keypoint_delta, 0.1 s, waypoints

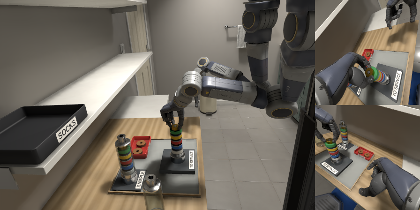R 116 452 994, 2 91 -42, -100 0 -5, 45, tips 15 6 125, 15 87 125, 6 44 74, -10 40 66, -21 39 59. L 30 430 762, 0 100 0, 63 0 -77, 23, tips 18 -27 124, 24 -66 125, 5 -65 125, -10 -43 56, -22 -42 51. Base. Camera 632, -4 40 92, 99 10 0

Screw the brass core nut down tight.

R500500500495500500504500500t501500500i500500500m500500500r500500500l500500499 L500499500503500496496500506t501504500i500497500m500496500r500500500l500500500 B500500500
